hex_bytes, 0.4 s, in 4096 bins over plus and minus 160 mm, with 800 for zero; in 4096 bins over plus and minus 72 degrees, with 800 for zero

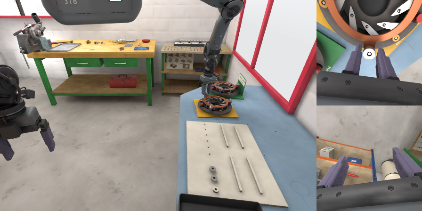R -362 354 352, 0 100 0, 95 0 30, 94. L 320 534 1054, 0 100 0, -93 0 -37, 32. Base. Camera 613, -1 52 86, 100 1 0

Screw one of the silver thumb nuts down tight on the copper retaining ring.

8008008008008008000008037FC7FF8038012B7A8A800800800
